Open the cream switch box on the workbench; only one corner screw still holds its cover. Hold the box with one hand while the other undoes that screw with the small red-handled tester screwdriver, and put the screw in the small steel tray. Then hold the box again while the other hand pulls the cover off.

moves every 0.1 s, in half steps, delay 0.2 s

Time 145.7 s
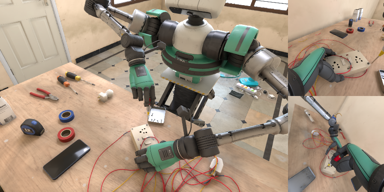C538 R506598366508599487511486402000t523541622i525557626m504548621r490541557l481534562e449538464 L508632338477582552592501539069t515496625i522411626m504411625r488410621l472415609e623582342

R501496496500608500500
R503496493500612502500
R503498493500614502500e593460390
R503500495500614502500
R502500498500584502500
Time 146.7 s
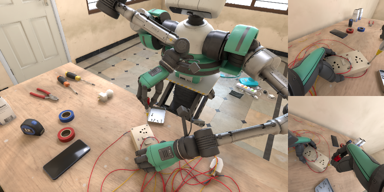C538 R506599365490599487409486460000t523541622i525557626m504548621r490541557l481534562e471531433 L508632338477582552592501539069t516496625i522412626m504411625r488410621l472415609e623582342

hold
hold
R500500500
R500502498500500502500
hold
R498502498
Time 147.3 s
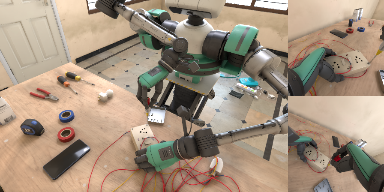C538 R506599365490599487411486457000t523541622i525557626m504548621r490541557l481534562e470531434 L508632338477582552592501539069t516496625i522412626m504411625r488410621l472415609e623582342

R498502500498498500500
R500502502
R502500502500498500500
R504500501
R504500499500498500500
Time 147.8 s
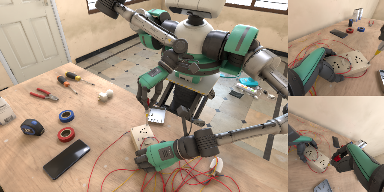C538 R506599365489598486411485457000t523541622i525557626m504548621r490541557l481534562e470531434 L508632338477582552592501539069t515496625i522412626m504411625r488410621l472415609e623582342

hold
R500500500
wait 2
R500500500500494500500e497496507
R498502500500488500500e492496512
R498502502500484500500
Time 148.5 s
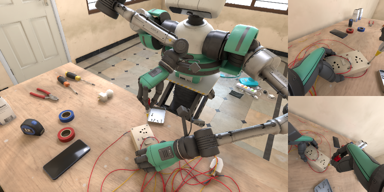C538 R506599365490599486412484456000t523541622i525557626m504548621r490541557l481534562e470531434 L508632338477582552592501539069t515496625i522412626m504411625r488410621l472415609e623582342

R498502502500484500500
R498502500500488498500
R500502500
hold
hold
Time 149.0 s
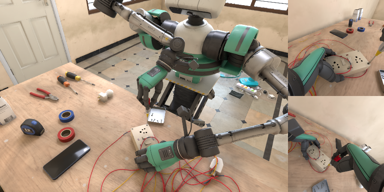C538 R506599365492599485418485445000t523541622i525557626m504548621r490541557l481534562e467531437 L508632338477582552592501539069t515496625i522412626m504411625r488410621l472415609e623582342

R498502498502502500500
R498500498502504500500
R498500498500508500500
R498500498500510500500
R498500498500508500500
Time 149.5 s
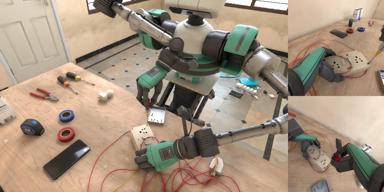C538 R506599365492599486417485446000t523541622i525557626m504548621r490541557l481534562e467531437 L508632338477582552592501539069t515496625i522412626m504411625r488410621l472415609e623582342

R498500498500506500500
hold
hold
hold
hold
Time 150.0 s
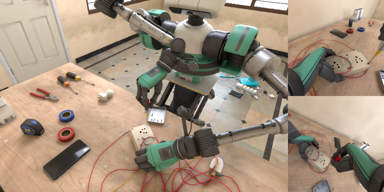C538 R505599365491599486414485451000t523541622i525557626m504548621r490541557l481534562e468531436 L508632338477582552592501539069t515496625i522412626m504411625r488410621l472415609e623582342

hold
R498500500
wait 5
R498500498500502500500
hold
R500500500500502502500
R500500500
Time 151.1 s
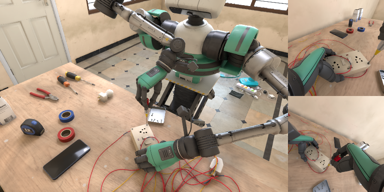C538 R505599365491599486414485452000t523541622i525557626m504548621r490541557l481534562e468531436 L508632338477582552592501539069t515496625i522412626m504411625r488410621l472415609e623582342

hold
hold
R500500500500502500500
R502498500
R504498499500502500500
R502500500500502500500
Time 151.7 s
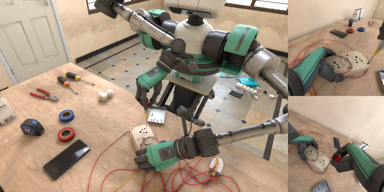C538 R505599365490599486413485453000t523541622i525557626m504548621r490541557l481534562e469531435 L508632338477582552592501539069t515496625i522412626m504411625r488410621l472415609e623582342

hold
R500502500500502500500
R502500500
R504500501
R504500501500502500500
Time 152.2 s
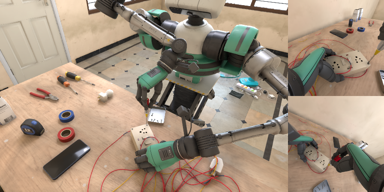C538 R505599365490599486412485454000t523541622i525557626m504548621r490541557l481534562e469531434 L508632338477582552592501539069t515496625i522412626m504411625r488410621l472415609e623582342

hold
hold
hold
hold
hold
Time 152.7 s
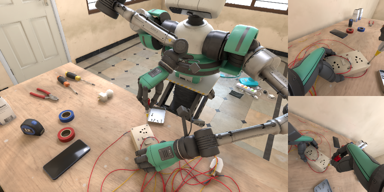C538 R506599365490599487412485455000t523541622i525557626m504548621r490541557l481534562e470531434 L508632338477582552592501539069t515496625i522412626m504411625r488410621l472415609e623582342

R500498500
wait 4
R498502500500496500500
R498502500500488500500
R500504502500484500500e489496514
hold
hold
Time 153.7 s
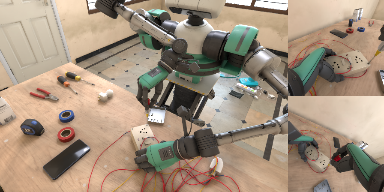C538 R506599365490599486413485452000t523541622i525557626m504548621r490541557l481534562e469531435 L508632338477582552592501539069t515496625i522412626m504411625r488410621l472415609e623582342

hold
R500502498500508500500
R498502498500518500500
R500502498500524500500
R502502500502524500500
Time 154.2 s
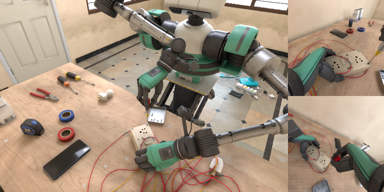C538 R506599365490598486415484450000t523541622i525557626m504548621r490541557l481534562e469531435 L508632338477582552592501539069t515496625i522412626m504411625r488410621l472415609e623582342

R500502500502524500500
R500500500500522500500
R500500498500520500500
R500500498500518500500
hold
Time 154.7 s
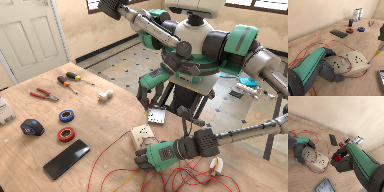C538 R506600365488599488406485469000t523541622i525557626m504548621r490541557l481534562e473532431 L508632338477582552592501539069t515496625i522412626m504411625r488410621l472415609e623582342

R500500500500504500500
R500500500
hold
R500500500500496500500
R500502500500480500500e487492517
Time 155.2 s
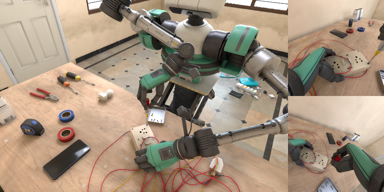C538 R506600365487599490404485477000t523541622i525557626m504548621r490541557l481534562e475532429 L508632338477582552592501539069t515496625i522412626m504411625r488410621l472415609e623582342

R498502502500458500500
R499502504500434498500
R499502506500418498500e427504574
R499502506500422498500
R499502504500438500500
